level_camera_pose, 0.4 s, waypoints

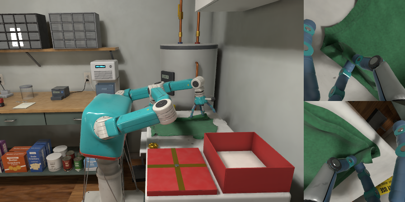R 10 486 1232, 0 94 34, 4 -34 94, 0, tips 0 -4 123, 75 0 122, 0 8 126, -75 0 122. L 325 470 1239, 20 98 0, 2 -1 -100, 0, tips 0 5 123, 75 0 122, 0 -7 125, -76 0 122. Base. Camera 529, 0 29 96, 100 2 0
R502622558500594534504466594000t500500500i500500500m500500500r500500500 L581618560520598500502499400000t500500500i500500500m500500500r500500500 B500500500

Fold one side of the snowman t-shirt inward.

R502622558499593536504464593000t500535463m500454438r499500500 L581618559520598499502499400000t500465465i501500500m500545439
